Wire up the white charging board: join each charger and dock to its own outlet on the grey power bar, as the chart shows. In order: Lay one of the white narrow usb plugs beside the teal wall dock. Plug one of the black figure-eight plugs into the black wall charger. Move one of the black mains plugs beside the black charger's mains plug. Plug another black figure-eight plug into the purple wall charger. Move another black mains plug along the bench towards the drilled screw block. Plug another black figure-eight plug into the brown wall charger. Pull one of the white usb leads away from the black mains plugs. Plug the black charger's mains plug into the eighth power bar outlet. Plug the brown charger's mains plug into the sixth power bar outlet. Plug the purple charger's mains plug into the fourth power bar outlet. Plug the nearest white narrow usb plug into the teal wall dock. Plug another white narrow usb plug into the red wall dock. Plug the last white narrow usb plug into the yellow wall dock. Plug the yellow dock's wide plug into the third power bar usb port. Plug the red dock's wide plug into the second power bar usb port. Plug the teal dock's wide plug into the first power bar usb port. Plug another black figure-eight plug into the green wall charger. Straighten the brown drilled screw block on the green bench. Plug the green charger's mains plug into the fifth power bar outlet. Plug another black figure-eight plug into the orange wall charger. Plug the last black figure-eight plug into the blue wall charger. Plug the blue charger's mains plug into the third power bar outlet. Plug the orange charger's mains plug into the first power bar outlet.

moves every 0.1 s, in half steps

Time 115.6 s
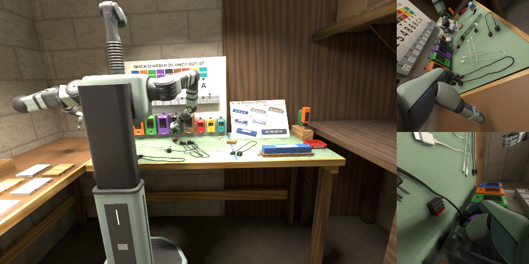C515 R456600618503581558400500505010t513529603i520550605m506552604r492533553e494500562 L317573570500600500407500463081t513510603i518411604m503410605r489410602e282525502

R499478480t500486501i500513500m499515501
R506468468t500495500i499506500m499504500
R518462463m499499500
R532466464t500501500
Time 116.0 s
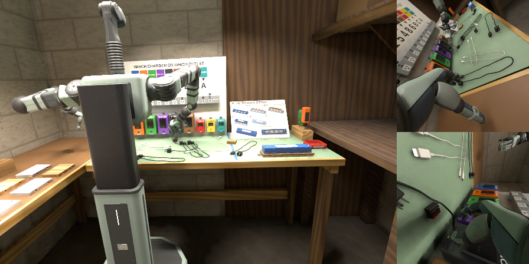C515 R458593612503581559400500505035t513515604i520562605m505564605r492533555e496493559 L317573569500600500407500463081t513510603i518411604m503410605r489410602e282525502

R546474468
R543484478
R523492489
hold
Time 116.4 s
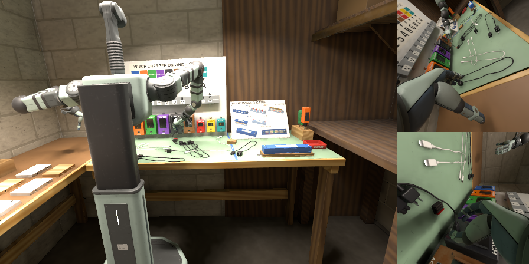C515 R464591608503581559400500505034t513516604i519562605m505563605r492533555e500489554 L317573569500600500407500463081t513510603i518411604m503410605r489410602e282525502

hold
hold
R502500498
hold
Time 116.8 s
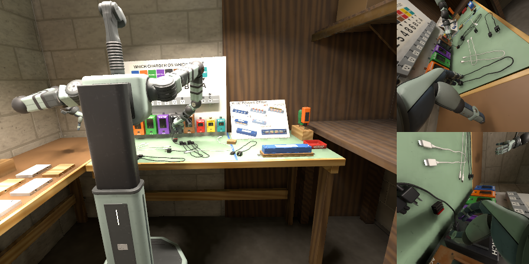C515 R464591608503581559400500505034t513516604i519562605m505563605r492533555e500489554 L317573569500600500407500463081t513510603i518411604m503410605r489410602e282525502

R504500500
hold
hold
hold
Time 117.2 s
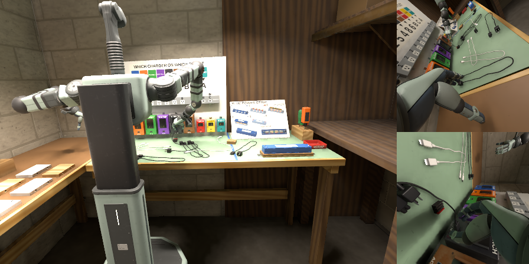C515 R464591609503581559400500505034t513516604i519562605m505563605r492533555e500490555 L317573569500600500407500463081t513510603i518411604m503410605r489410602e282525502

R504496462498496500500t500498500i500502500m500502500
R508494431494492500500
R519506441486482503500
R531520470480474501500
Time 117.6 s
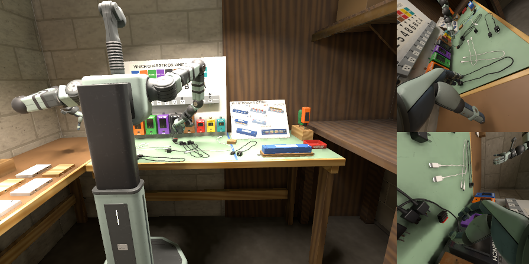C515 R465591599499584555400499499037t513515604i519564605m505564605r492533555e503487552 L317573569500600500407500463081t513510603i518411604m503410605r489410602e282525502

R539524470476472499500
R538516456476472497500
R534502454476472495500
R526494467478472493500
